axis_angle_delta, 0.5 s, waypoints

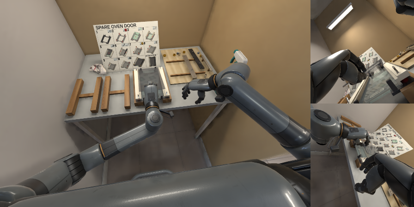R 449 -240 98, 0 0 -100, 71 71 -1, 43, tips 17 17 124, 26 76 125, 6 77 125, -15 76 121. L 565 -57 77, 81 0 -58, -58 1 -81, 0, tips 16 -39 123, 24 -55 122, 6 -56 121, -14 -43 56. Base. Camera 121 -10 567, 57 -8 -82, -14 -99 0

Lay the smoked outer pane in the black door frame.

right position: 0.0 0.0 0.0; gripper: 4.3; thumb: 0.0 0.0 0.0; index: 0.0 0.0 0.0; middle: 0.0 0.0 0.0; ring: 0.1 -0.1 0.0
left position: -0.1 -0.1 -1.5; rotation: -0.08 1.00 0.04 0.8; gripper: 0.0; thumb: 0.3 -1.7 -0.6; index: -0.1 0.8 -0.3; middle: 0.0 0.7 -0.2; ring: 0.0 0.0 0.0
base: 0.0 0.0 0.0
